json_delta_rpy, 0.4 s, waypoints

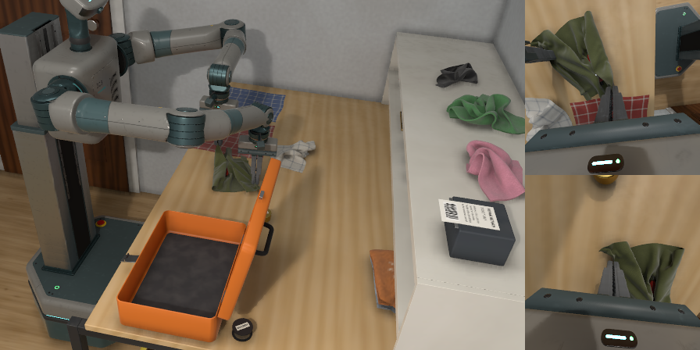R 654 -13 17, 0 0 -100, -99 -11 0, 2. L 493 91 88, 0 0 -100, -100 0 0, 3. Base. Camera 875 -1472 1068, -11 81 -57, 98 18 6

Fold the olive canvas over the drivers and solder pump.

{"right": {"position": {"x": 5.2, "y": -10.7, "z": 3.4}, "rotation": {"roll": 0.0, "pitch": 0.1, "yaw": -1.1}, "grip": 0.00}, "left": {"position": {"x": -9.8, "y": -0.2, "z": -7.7}, "rotation": {"roll": 0.4, "pitch": -0.1, "yaw": -0.5}, "grip": 0.05}, "base": {"forward": -0.1, "left": -0.2, "turn_left": 0.0}}
